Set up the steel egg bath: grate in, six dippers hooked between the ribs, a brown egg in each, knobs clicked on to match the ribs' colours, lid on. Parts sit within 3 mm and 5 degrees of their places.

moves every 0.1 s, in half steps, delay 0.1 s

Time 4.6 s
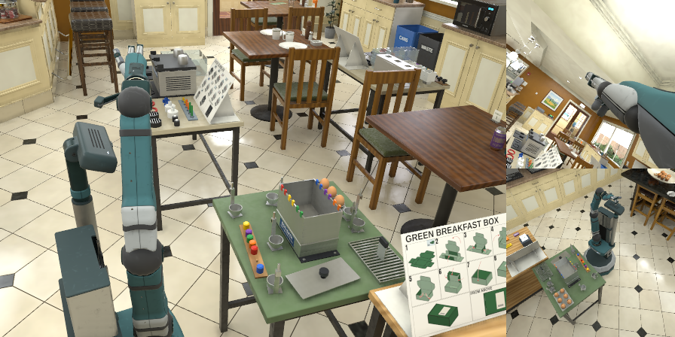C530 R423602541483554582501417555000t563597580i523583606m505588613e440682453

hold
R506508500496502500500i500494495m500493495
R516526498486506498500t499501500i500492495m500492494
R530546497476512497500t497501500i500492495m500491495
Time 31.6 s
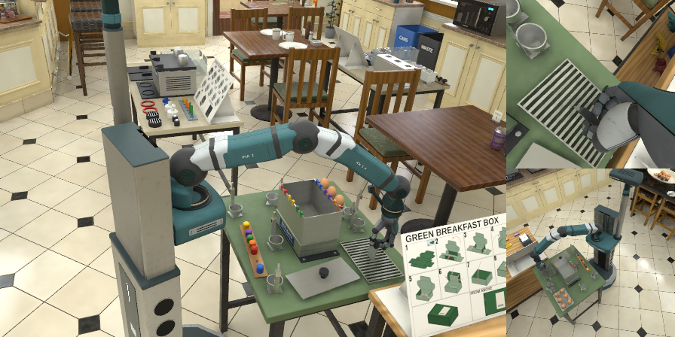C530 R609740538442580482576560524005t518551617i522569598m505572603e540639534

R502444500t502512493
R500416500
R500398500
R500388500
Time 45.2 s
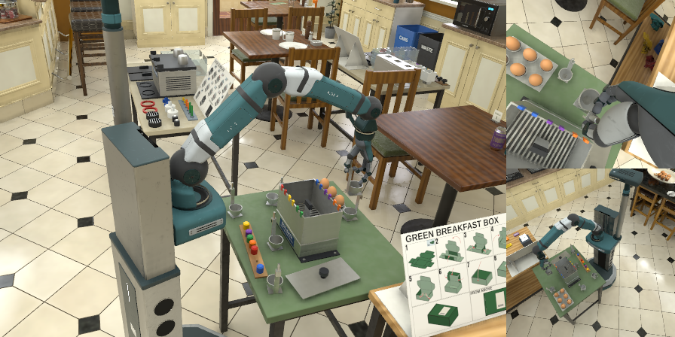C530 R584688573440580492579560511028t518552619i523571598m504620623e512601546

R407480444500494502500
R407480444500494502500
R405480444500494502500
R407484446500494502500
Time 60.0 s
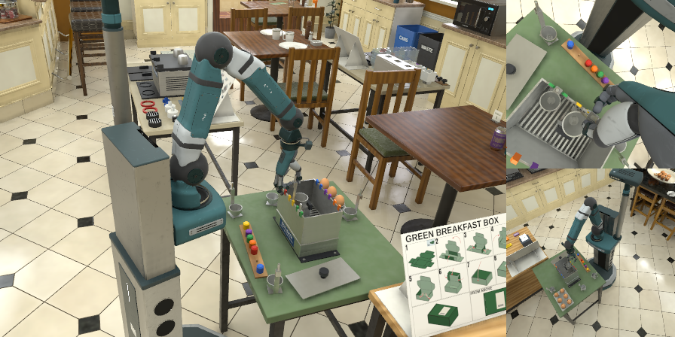C530 R547700570562577515425564484028t518553617i523572597m504620623e477583540

R494550502
R498540500
R500534500
R500530500
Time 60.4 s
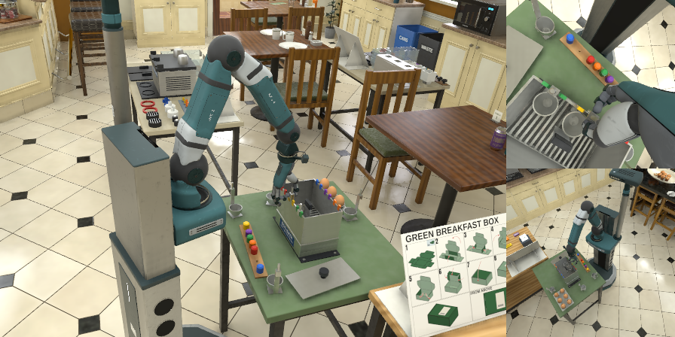C530 R545713570562577515425564484028t518553618i523572597m504620623e484586544

R500518500
hold
hold
hold
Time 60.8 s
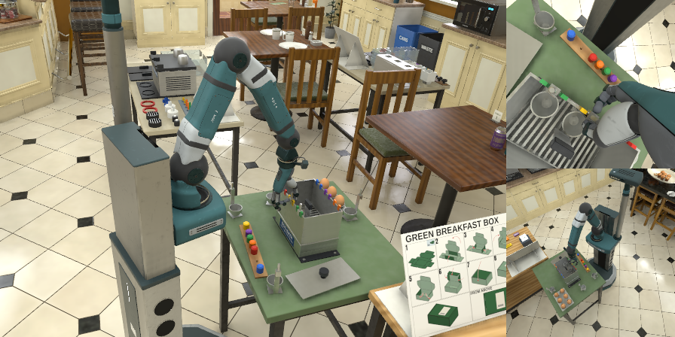C530 R546717570562577515425564484028t518553618i523572597m504620623e488587545

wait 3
R500500498500502500500
hold
R500504500
R500506500
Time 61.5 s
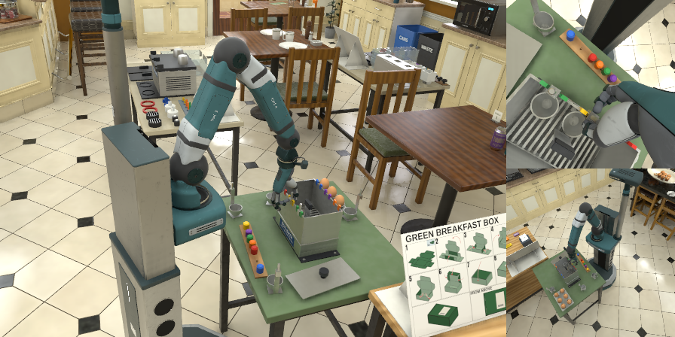C530 R546717570562577515425564485028t518553618i523572597m504620623e488587545

hold
hold
hold
R500496500
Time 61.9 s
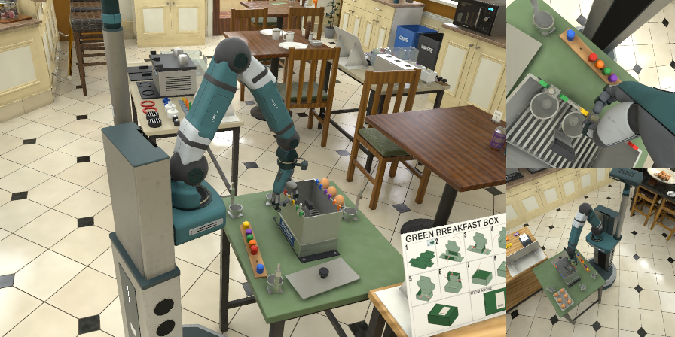C530 R546718570562577515425564485028t518553618i523572597m504620623e488587546

R500492500
R500492500
hold
hold
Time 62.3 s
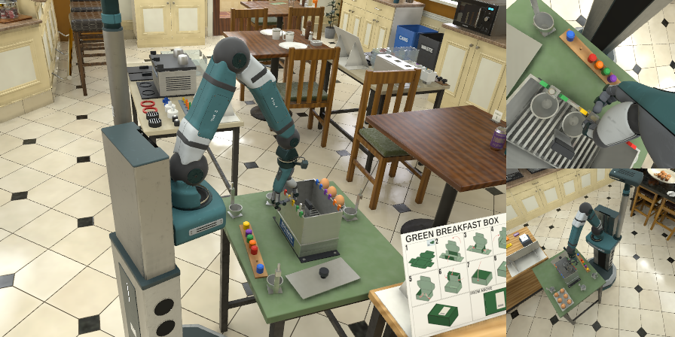C530 R545717570562577515425564485028t518553618i523572597m504620623e487587545

hold
R502504500
R502508500
R500508500
hold
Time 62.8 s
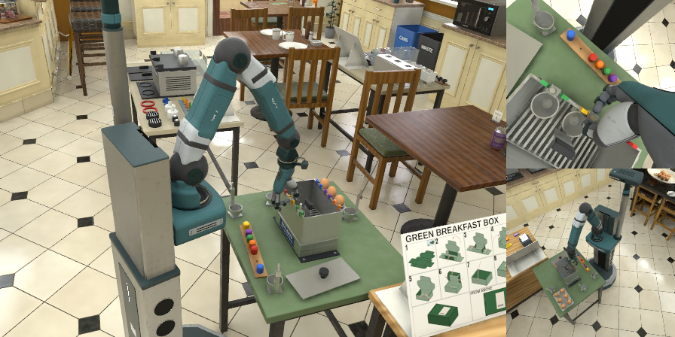C530 R546718570562577515425564485028t518553618i523572597m504620623e488587546

hold
hold
R500496500
R500490500
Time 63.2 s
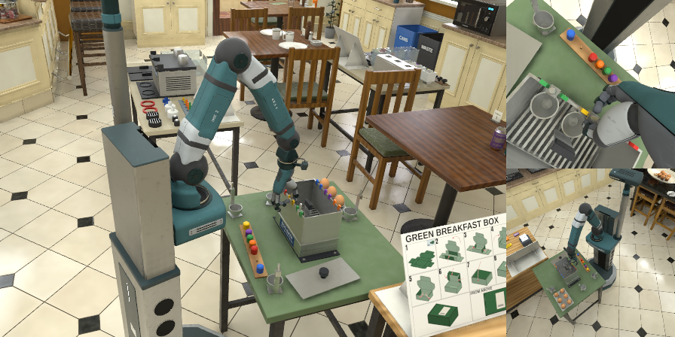C530 R546718570562577515425564485028t518553618i523572597m504620623e488588546

hold
hold
hold
R502504500
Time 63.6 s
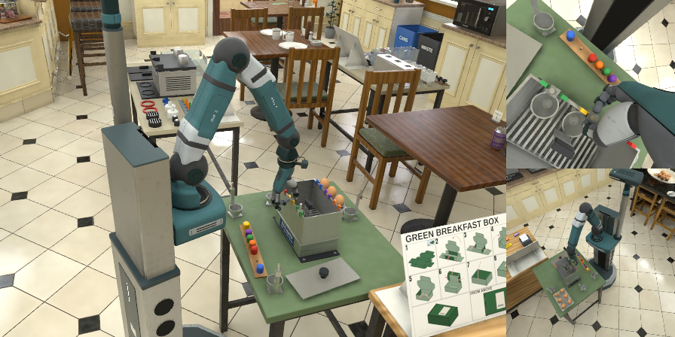C530 R546717570562577515425564485028t518553618i523572597m504620623e488587545

R500510500
R500508500
hold
hold
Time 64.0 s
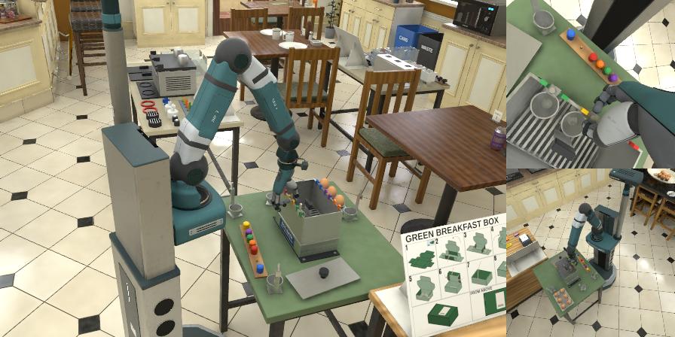C530 R546718570562577515425564485028t518553618i523572597m504620623e489588546

Rt499492504i500499500
Rt500492504
Rt501492504
Rt500493503i500501500
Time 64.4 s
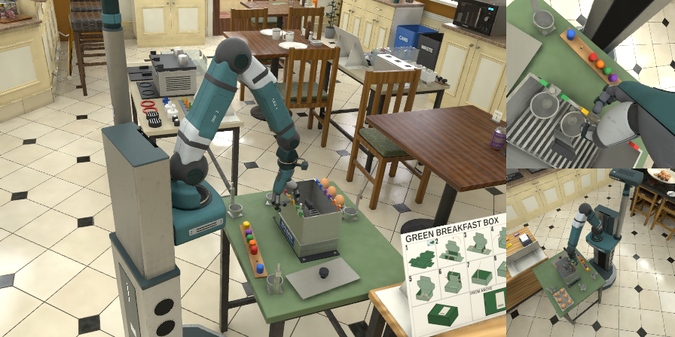C530 R546718570562577515425564485034t518547621i523571597m504620623e489588546

Rt499495501
Rt498496501
Rt498496501
Rt498496501
hold
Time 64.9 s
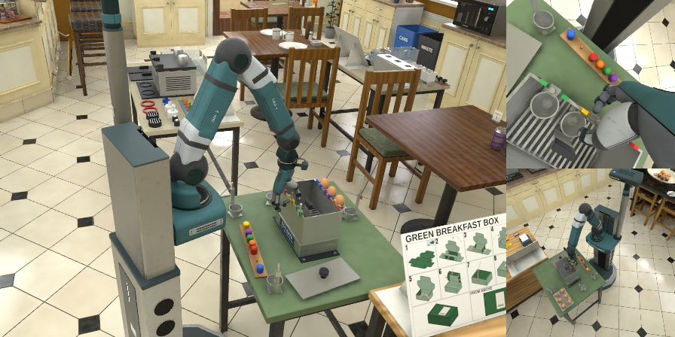C530 R546718570562577515425564485041t517540623i523572597m504620623e489588546

Rt499497500
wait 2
R498492500t500498501
R496482498t500498501
R496462498
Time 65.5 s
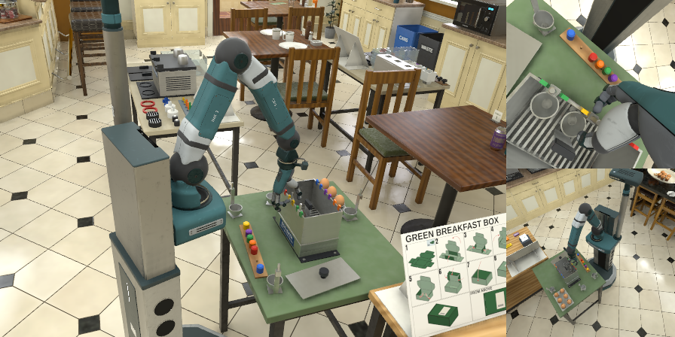C530 R546718570562577515425564485045t515536623i523572597m504620623e488587546

R500444500
R506420504
R514404508
R536404517
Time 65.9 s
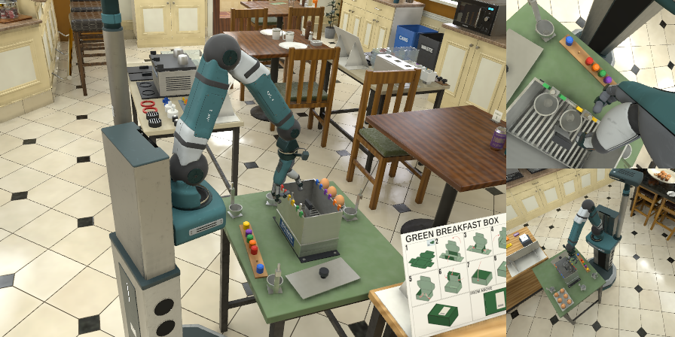C530 R546706570562577515425564485047t515534624i523572597m504620623e480584541

R559420531500500502500
R583452542498500502500
R597482550498500502500
R603504552
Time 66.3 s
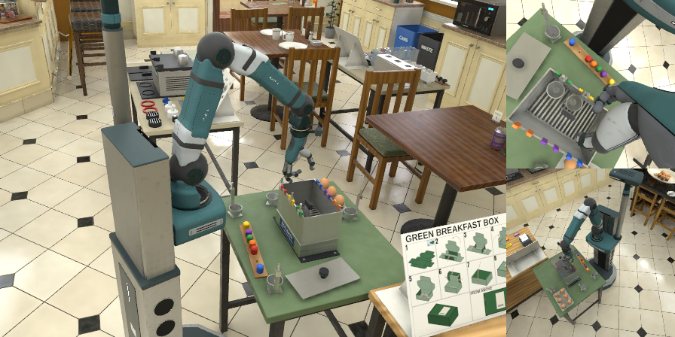C530 R554690575562577515424564484047t515534624i523572597m504620623e479584541

R601516554500500500500
R599520552500500500500
R599520552
R601520552500498500500
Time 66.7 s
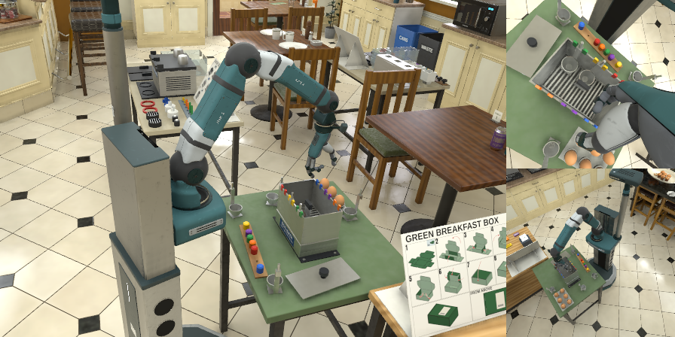C530 R577692587560579514423562484047t515534624i523572597m504620623e497593551

R601522552500498500500
R601522552500500500500
R599526552500500500500
R593542548
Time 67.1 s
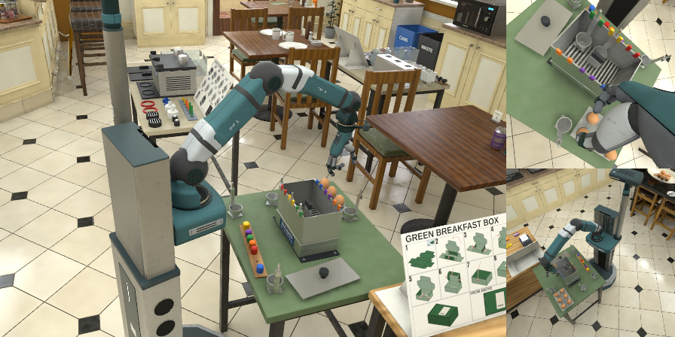C530 R598696598559580513422560483047t515534624i523572597m504620623e514609560

R583562542
R561584531
R539594521500500498500
R518582510
